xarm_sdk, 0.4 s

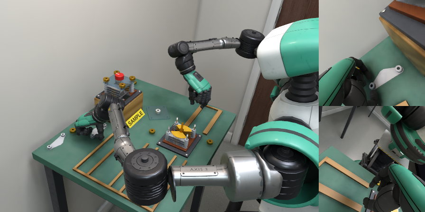R 396 -140 102, 1 1 -100, -100 3 -1, 14, tips 15 26 125, 15 67 125, 6 44 75, -10 40 66, -21 39 60. L 678 145 1, 0 0 -100, -100 -1 0, 15, tips 17 -26 107, 17 -68 108, 6 -43 74, -10 -40 66, -22 -39 59. Base. Camera 127 748 709, 36 -74 -57, -87 -48 8
right.set_servo_cartesian([395.8, -139.6, 102.0, -179.7, 0.7, -92.0])
right.set_gripper_position(123)
right.move_thumb(15.0, 26.2, 124.6)
right.move_index(15.0, 66.6, 125.1)
right.move_middle(6.0, 43.6, 74.6)
right.move_ring(-9.8, 39.8, 65.9)
right.move_little(-21.1, 38.7, 60.0)
left.set_servo_cartesian([678.4, 144.6, 1.1, 179.8, 0.2, -89.4])
left.set_gripper_position(133)
left.move_thumb(17.0, -25.7, 106.5)
left.move_index(17.0, -68.4, 108.2)
left.move_middle(6.5, -43.1, 73.7)
left.move_ring(-9.7, -40.1, 65.7)
left.move_little(-21.7, -38.8, 59.1)
base.move(0.0, 0.0, 0.0)

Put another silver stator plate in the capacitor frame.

right.set_gripper_position(120)
right.move_thumb(15.2, 26.5, 124.6)
right.move_index(14.7, 67.0, 125.1)
right.move_middle(5.8, 43.5, 75.0)
right.move_ring(-9.9, 40.2, 65.1)
right.move_little(-20.8, 38.7, 59.9)
left.set_servo_cartesian([677.8, 144.4, -2.4, 179.8, 0.2, -89.4])
left.set_gripper_position(91)
left.move_thumb(18.0, -30.7, 106.5)
left.move_index(18.0, -62.4, 108.2)
left.move_middle(6.5, -43.1, 73.8)
left.move_ring(-9.8, -40.1, 65.8)
left.move_little(-21.4, -38.0, 58.3)
base.move(0.1, 0.1, 0.0)
